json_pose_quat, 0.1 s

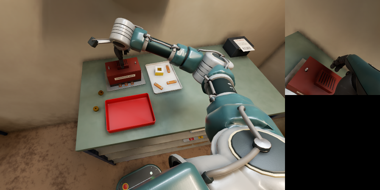R 611 -138 153, -1 1 -100, 98 -18 -1, 71, tips 15 4 124, 24 90 126, 6 90 125, -10 40 66, -21 39 59. Base. Head -24 57. Camera 118 -33 605, 49 -22 -84, -41 -91 0
{"arm": {"position": [0.611, -0.138, 0.153], "rotation": [0.007, -0.767, -0.642, 0.002], "gripper": 0.071, "thumb": [0.015, 0.004, 0.124], "index": [0.024, 0.090, 0.126], "middle": [0.006, 0.090, 0.125], "ring": [-0.010, 0.040, 0.066], "little": [-0.021, 0.039, 0.059]}, "base": [0.000, 0.000, 0.000], "head": [-0.422, 1.001]}

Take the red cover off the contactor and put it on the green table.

{"arm": {"position": [0.616, -0.145, 0.143], "rotation": [0.005, -0.767, -0.642, 0.001], "index": [0.024, 0.090, 0.125], "ring": [-0.010, 0.040, 0.065], "little": [-0.022, 0.039, 0.059]}}
